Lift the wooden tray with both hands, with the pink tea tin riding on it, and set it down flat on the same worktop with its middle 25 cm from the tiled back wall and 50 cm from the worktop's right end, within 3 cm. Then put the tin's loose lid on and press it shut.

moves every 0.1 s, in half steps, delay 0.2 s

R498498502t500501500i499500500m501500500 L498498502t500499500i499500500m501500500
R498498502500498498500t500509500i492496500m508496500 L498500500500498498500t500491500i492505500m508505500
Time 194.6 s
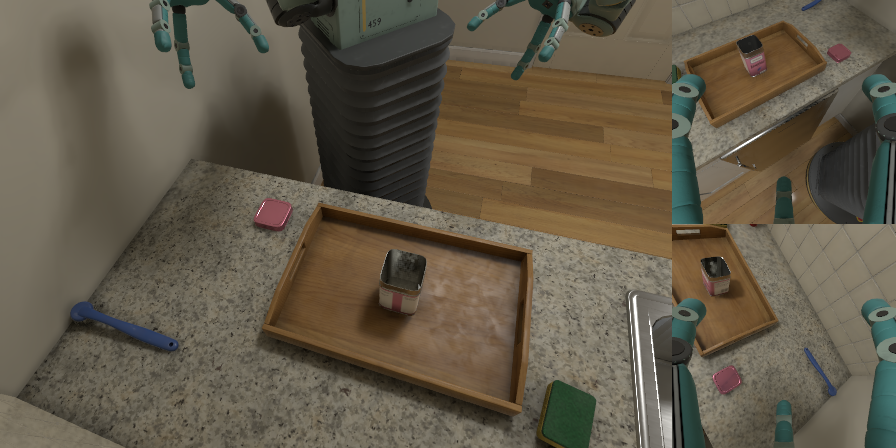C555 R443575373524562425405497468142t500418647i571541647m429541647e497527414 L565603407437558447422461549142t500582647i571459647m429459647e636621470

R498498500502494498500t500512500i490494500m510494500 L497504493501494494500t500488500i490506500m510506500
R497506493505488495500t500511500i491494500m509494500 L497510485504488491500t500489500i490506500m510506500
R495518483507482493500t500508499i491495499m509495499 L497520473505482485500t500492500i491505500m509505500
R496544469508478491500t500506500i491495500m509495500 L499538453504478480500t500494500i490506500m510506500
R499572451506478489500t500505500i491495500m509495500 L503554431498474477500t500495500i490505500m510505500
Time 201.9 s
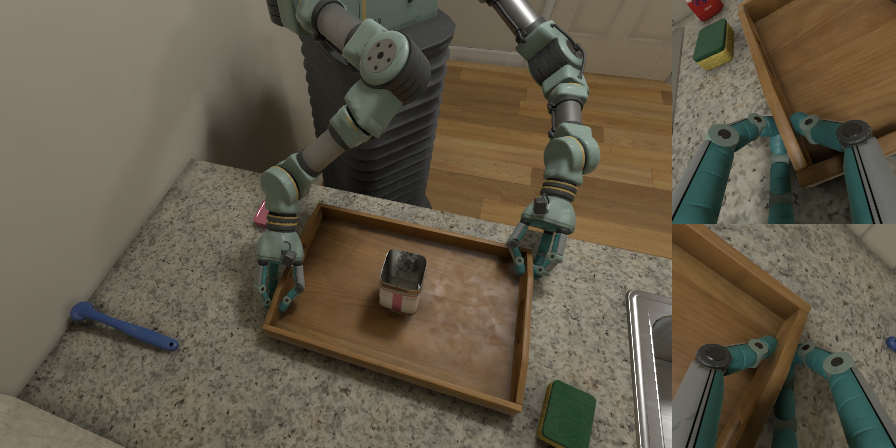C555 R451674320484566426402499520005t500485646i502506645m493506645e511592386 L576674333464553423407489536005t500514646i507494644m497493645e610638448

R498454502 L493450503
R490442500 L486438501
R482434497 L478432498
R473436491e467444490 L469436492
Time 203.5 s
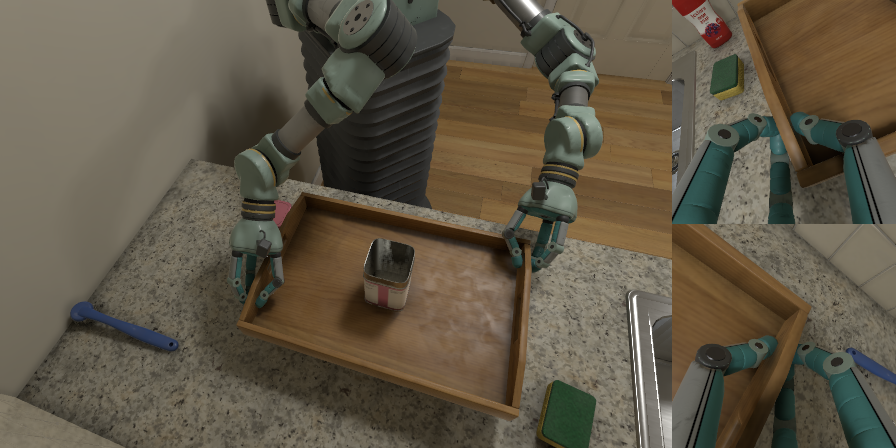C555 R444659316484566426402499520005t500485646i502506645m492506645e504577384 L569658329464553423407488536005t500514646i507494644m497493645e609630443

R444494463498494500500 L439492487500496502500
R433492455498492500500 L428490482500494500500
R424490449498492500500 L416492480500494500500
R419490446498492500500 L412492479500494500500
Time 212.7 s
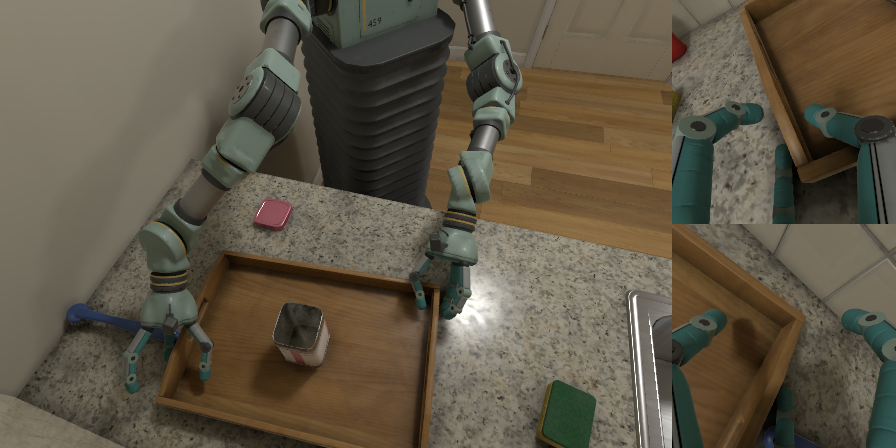C555 R407671289491565424400498509108t500436647i556532647m450530646e458596371 L530673316472553420404488526043t500530647i526485646m475485647e570634429

R490532510 L500504500m492499501
R492524513m450510483 L500496502m491499501
R494508519 L501484506m490499501
R497486528m449511482 L502464511502502500500
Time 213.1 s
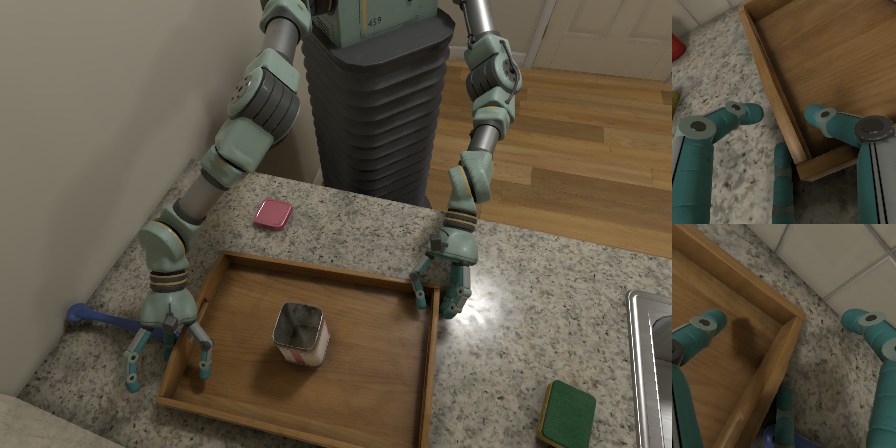C555 R407671289492565424400497509107t500436647i556532647m452529645e458596371 L530673316472553420404488526042t500530647i526485646m477486647e570634429

R499462536499500496500 L505444517504502499500m493498501
R500440543498492498500 L506420522506504499500m500499500
R503422547498480502500m468507485 L507408526507504497500m505500499
R506408544495466503500m488503493 L507400528509506498500m506501499
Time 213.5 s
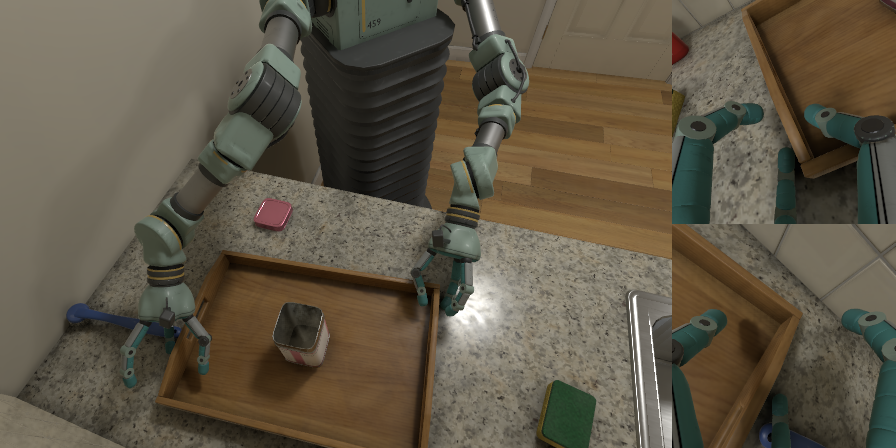C555 R407667291492565424400498509119t500436647i556532647m433531643e460592371 L530669317471554421404488526048t500530647i526485646m468485648e574633429

R510400547495458507500m523497510 L507404526509504496500
R512406553494456509500m533496513 L506416522509504498500
R521414559494454509500m531495511e472422521 L501432516507504497500
R528430568494454509500m519499505 L502452513
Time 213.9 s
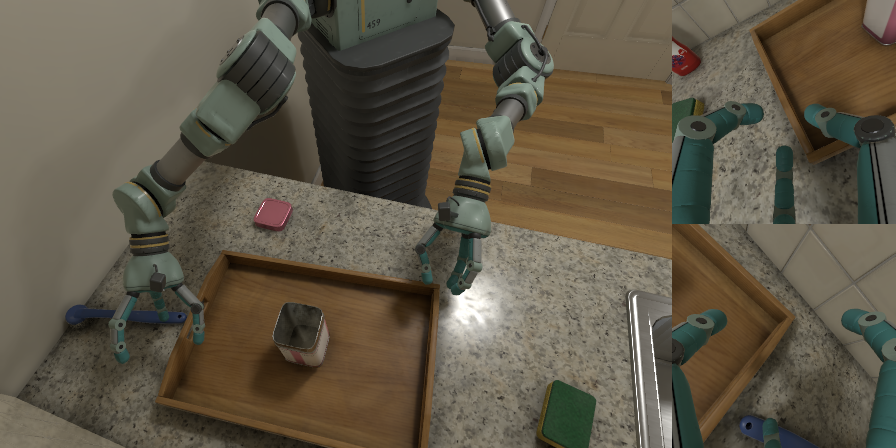C555 R408651300506563423401495488129t500436647i556532647m418534639e458575373 L532651321471559425405489528045t500530647i526485646m473485647e584621427

R534444578494454509500 L500466510502502498500
R539464587494454509500
R544480592494454509500m502500500
R545496594496454509500e463456524
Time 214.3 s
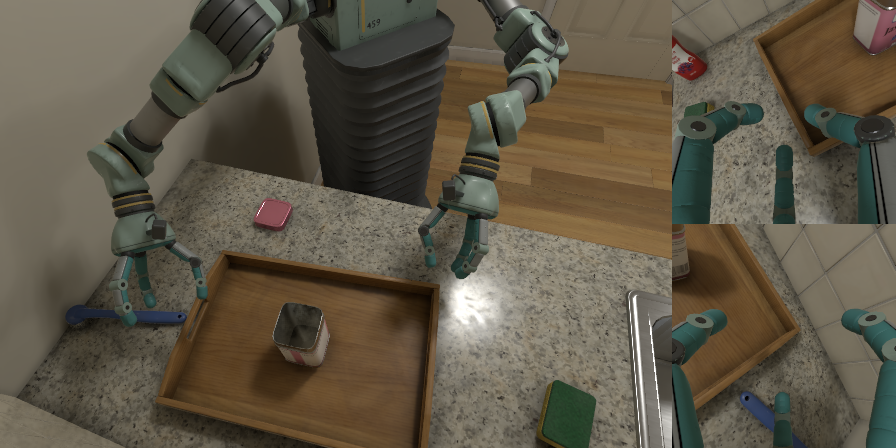C555 R414639311523561425408488462113t500436647i556532647m443532647e454561378 L532643323470561427405489529044t500530647i526485646m473485647e586616426

R545506594496454511500e459462523
R544512592496452511500
R544516592494452511500
R542520591494452509500
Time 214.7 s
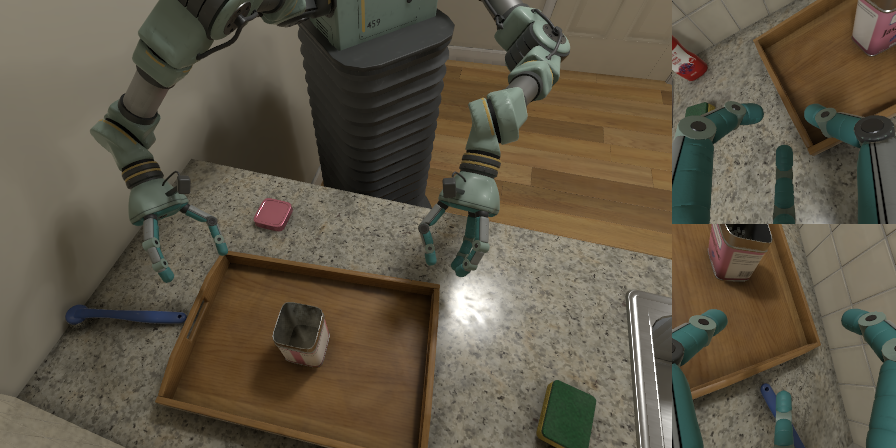C555 R421638326538561430421482441112t500436647i556532647m444532647e449554382 L532643323470562427405489530044t500530647i526485646m473485647e586616426

R542522591494454509500
R540524591496454509500
R540526591496454511500e463494515
R540528589496454511500
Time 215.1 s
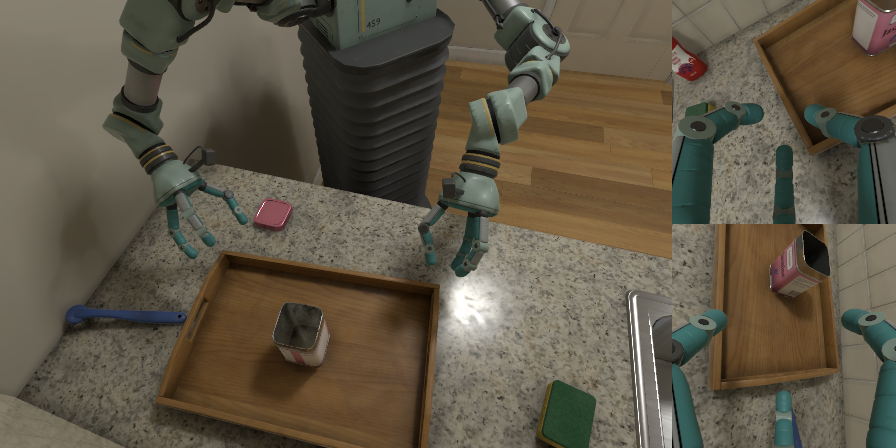C555 R430643344554562443445474421112t500436647i556532647m444532647e439549387 L532643323470562427405489530044t500530647i526485646m473485647e586616426

R540530589494454511500
R541534587494454509500
R539538585494454509500
R536540578496456509500
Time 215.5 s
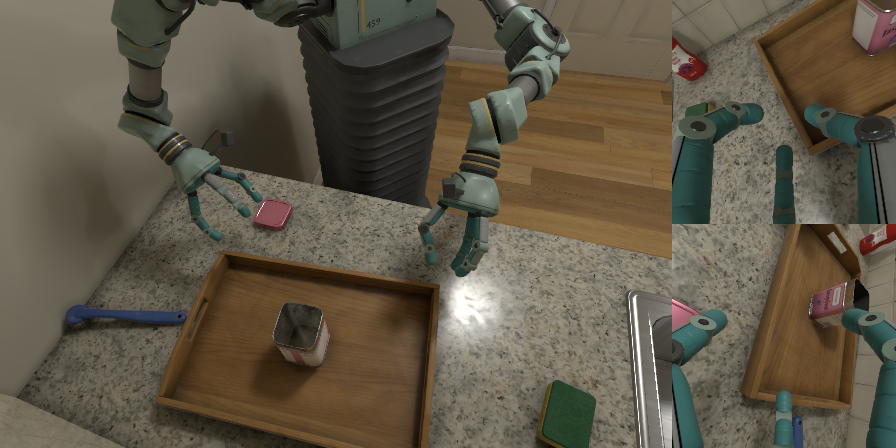C555 R437648358563564455468469411112t500436647i556532647m444532647e434549389 L532643323470562427405489530044t500530647i526485646m473485647e586616426

R532540569496460509500
R526538558497468507500
R522534547497478506500
R516528536
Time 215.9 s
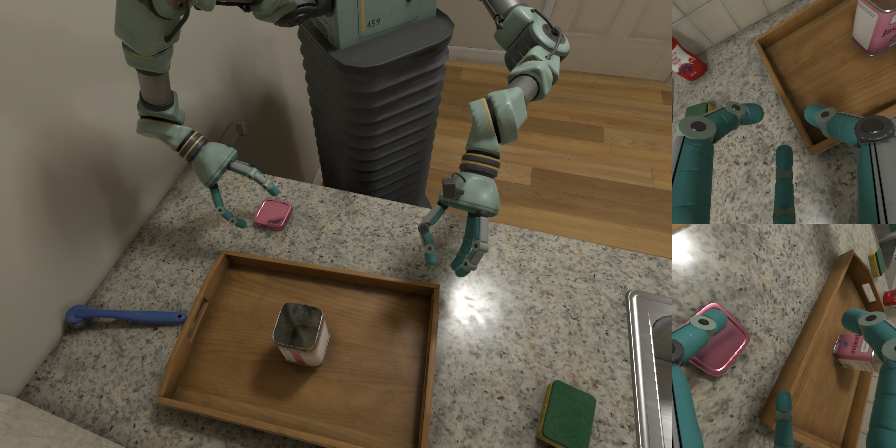C555 R443655372569566471495465407112t500436647i556532647m444532647e431551388 L532643323470562427405489530044t500530647i526485646m473485647e586616426

R512520525500496502500e491518494
R505510515500498500500
hold
hold
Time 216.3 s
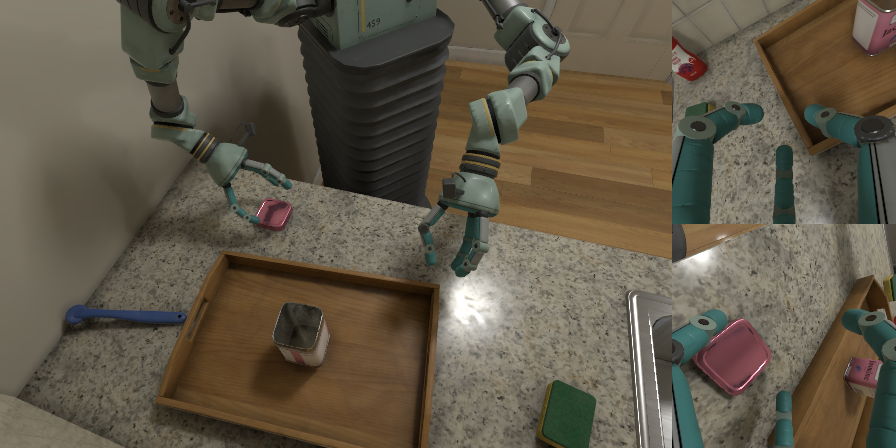C555 R447661379570568477505463407112t500436647i556532647m444532647e429555387 L532643323470562427405489530044t500530647i526485646m473485647e586616426

hold
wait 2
R502496502 L504496503
hold
hold
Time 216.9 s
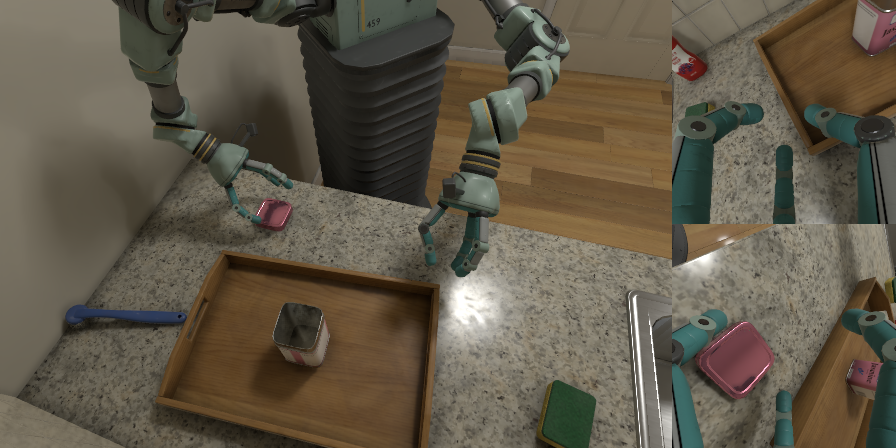C555 R447661379570568477505463407112t500436647i556532647m444532647e428555387 L532643323470562427405489530044t500530647i526485646m473485647e586616426

hold
R502510502
R500522502
R498538500500502502500
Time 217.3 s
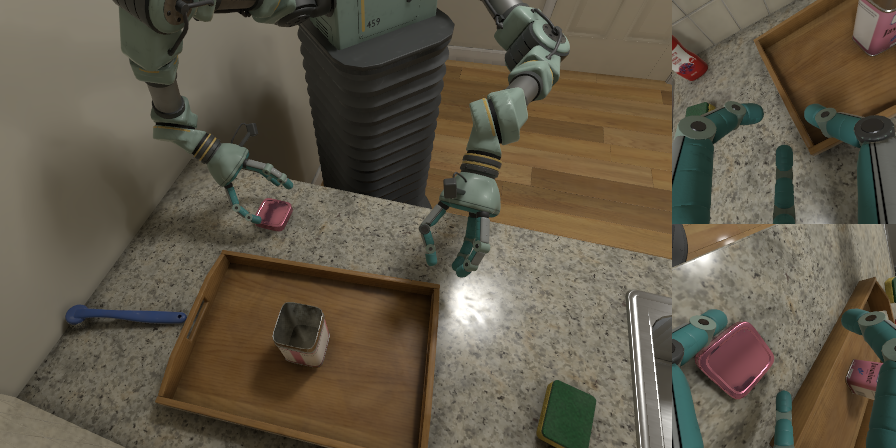C555 R447661379570568477505463407112t500436647i556532647m444532647e428555387 L532643323470562427405489530044t500530647i526485646m473485647e586616426

R498544500
R500544500
R500538502
R499526504
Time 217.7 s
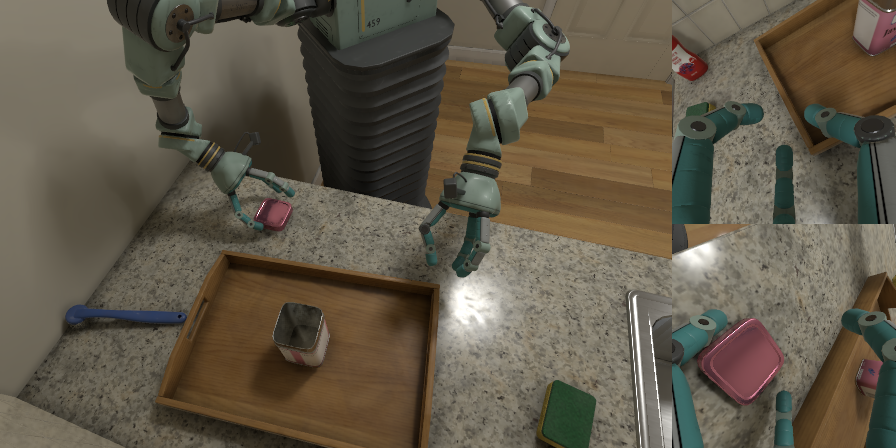C555 R447670379570568477505463407112t500436647i556532647m444532647e426563385 L532643323470562427405489530044t500530647i526485646m473485647e586616426

R501516504
R501508504
R502502502t500499500
hold
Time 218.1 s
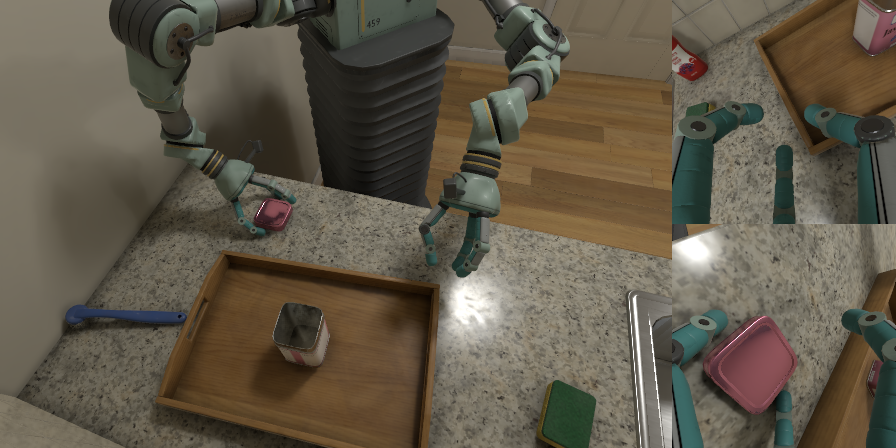C555 R446673379569568477505464407112t500437647i556532647m445533647e425566384 L532643323470562427405489530044t500530647i526485646m473485647e586616426

Rt500498500
Rt500497500
Rt500502500i496498500m503497500
R502498502t500511500i489494500m510493500
R502494502i489494500m510493500
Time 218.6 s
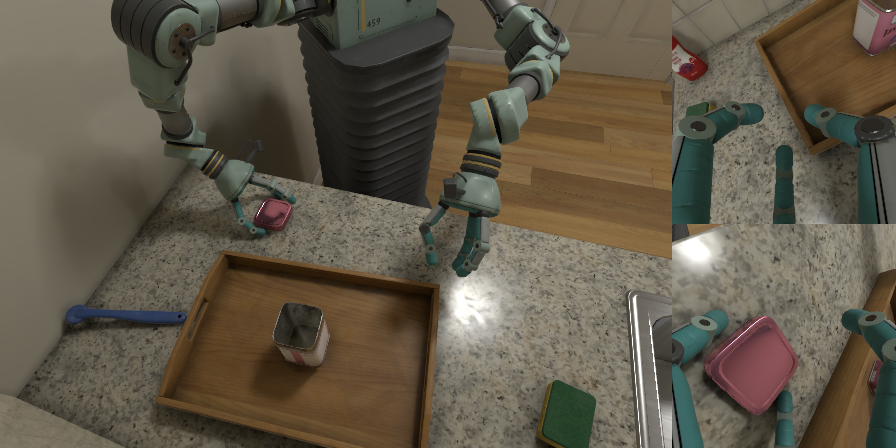C555 R446673379569568477505464407112t500437647i556532647m445533646e425566383 L532643323470562427405489530044t500530647i526485646m473485647e586616426

Rt500508500i489494500m511494500
Rt500494500i494497500m501500500
Rt500498500i495497500m506495500
Rt500507500i491494499m511491499
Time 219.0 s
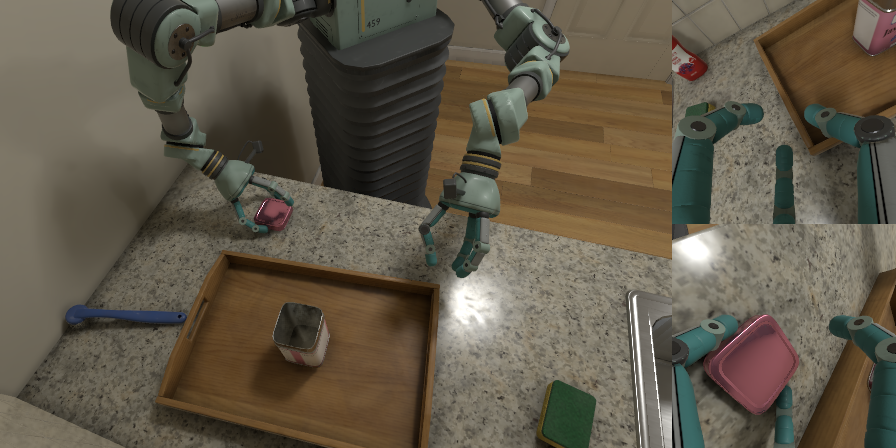C555 R446673379569568477505464407091t500446647i545526647m453528646e425566384 L532643323470562427405489530044t500530647i526485646m473485647e586616426

Rt500517499i483490497m521487497
Rm518489497
Rt500519498i488493497m518484496
Rm514481496
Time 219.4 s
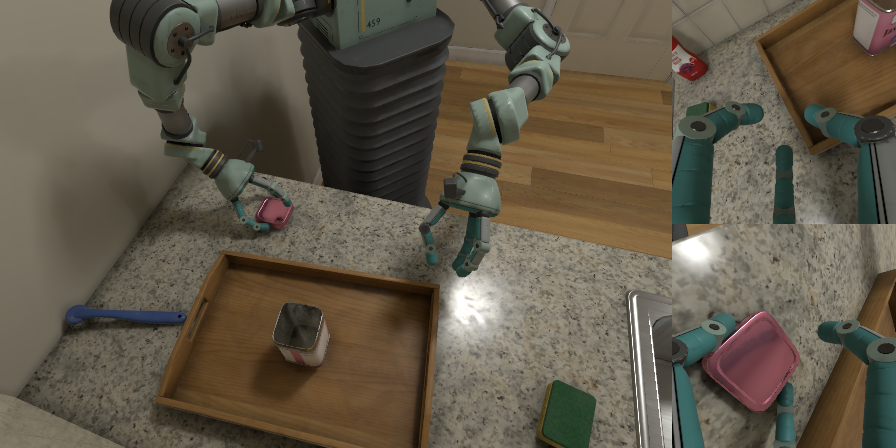C555 R447673379569568477505463407080t500444647i534519646m459527646e425566384 L532643323470562427405489530044t500530647i526485646m473485647e586616426

Rt500517498m513479496
Ri499500500m513478496
hold
Rm512477496
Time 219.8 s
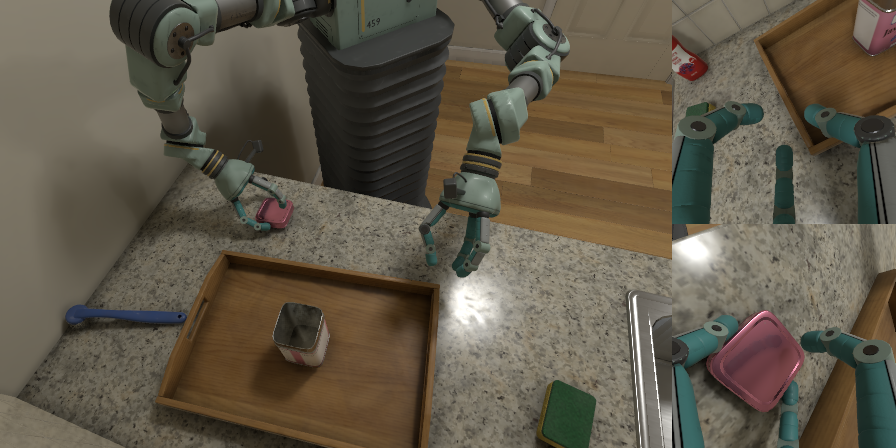C555 R447673379569568477505463407069t500446646i522513643m463529646e425566384 L532643323470562427405489530044t500530647i526485646m473485647e586616426

hold
R502496502
R502486502
R502476502
R502460498500504500500m512477496
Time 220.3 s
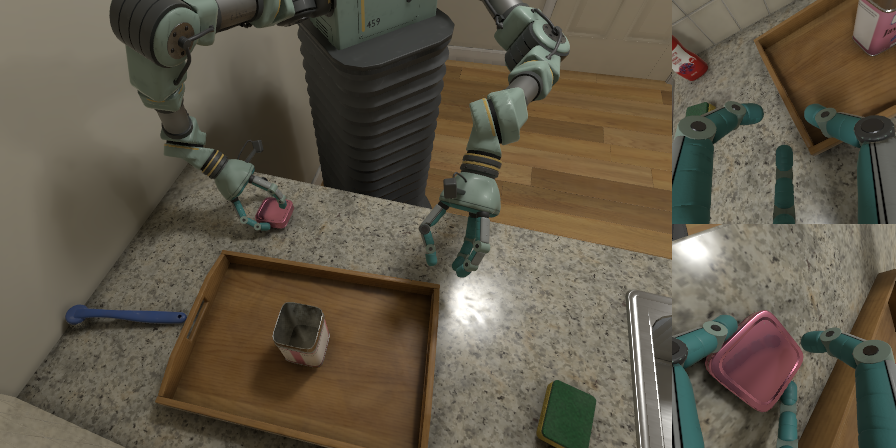C555 R447673379569568477505463407070t500445646i522513643m462528646e425566384 L532643323470562427405489530044t500530647i526485646m473485647e586616426

R503450494500508500500
R504444489500516498500e520454514
R505444485501526496500
R505442483501536494500m512477495
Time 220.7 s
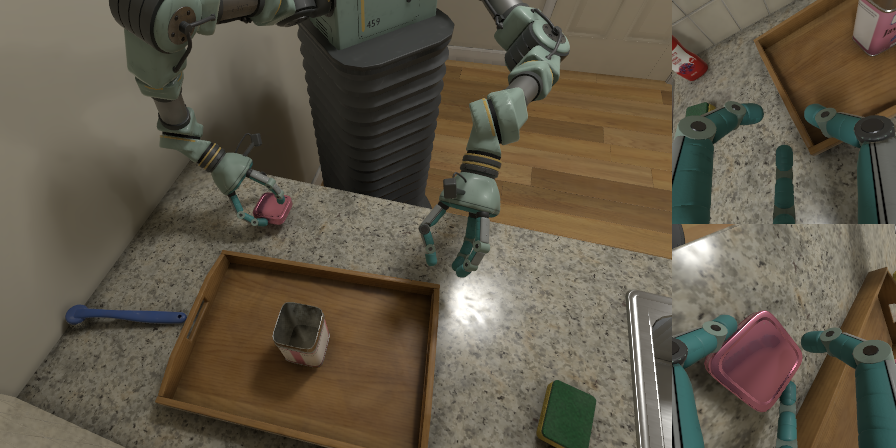C555 R447666378569568475502464407070t500445646i522513643m461528647e428561385 L532643323470562427405489530044t500530647i526485646m473485647e586616426

R508440479501540494500
R509440475501542494500
R511442472501542494500
R512446468501542494500
